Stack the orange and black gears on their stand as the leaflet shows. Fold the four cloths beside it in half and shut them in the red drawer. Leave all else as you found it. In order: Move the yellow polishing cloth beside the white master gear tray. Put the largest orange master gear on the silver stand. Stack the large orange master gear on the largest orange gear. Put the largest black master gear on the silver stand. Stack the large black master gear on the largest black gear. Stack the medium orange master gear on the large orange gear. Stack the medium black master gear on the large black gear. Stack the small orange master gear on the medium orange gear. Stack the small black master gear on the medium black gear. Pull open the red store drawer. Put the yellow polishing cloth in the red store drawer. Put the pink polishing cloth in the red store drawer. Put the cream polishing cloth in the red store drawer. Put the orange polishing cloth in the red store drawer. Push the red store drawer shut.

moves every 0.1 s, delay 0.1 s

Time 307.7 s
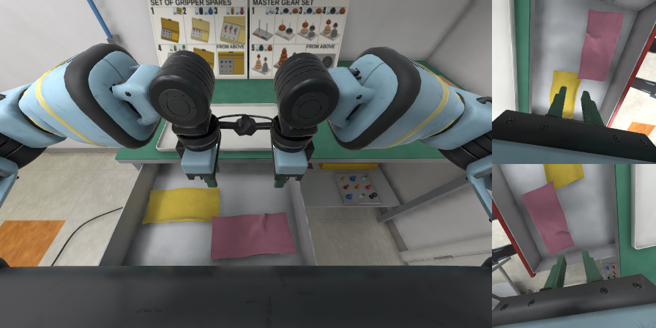C555 R519584303500600499501501600031e594544295 L481582303501600500499500400033e405543294 E500554

R500478537500499500503e495482502 L498479538
R501481538e493479502 L499482539e509484503
R501483540e491479502 L498484540501499501503e509476502
R500485541e488485503 L498485540e511479502
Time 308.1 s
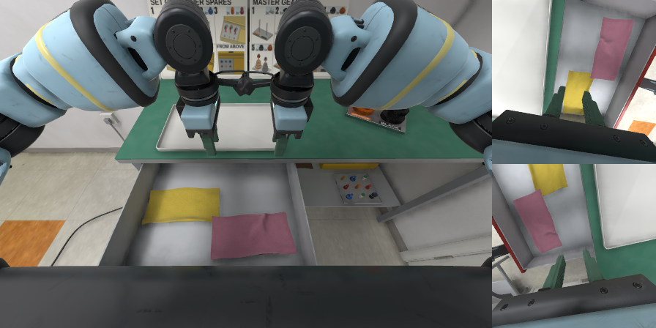C555 R519575319500600499500501600034e592535296 L480573319501600499499499400036e408537295 E500554

R500487541501500500503e485491504 L499487541e514487503
R501488542e483493504 L499488542
R501488542e479493505 L498487542501499500500
R500488542500499500500e476492504 L498487542
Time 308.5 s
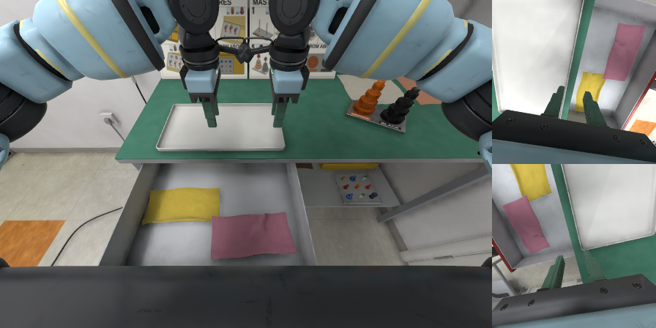C555 R519569337500600499500501600037e585530298 L480567337500600499500499400036e414530296 E500554

R500488541 L498488541501500500503
R501488537 L499489537501500500500
R501491531501500500503 L499492531
R500494523 L500493523
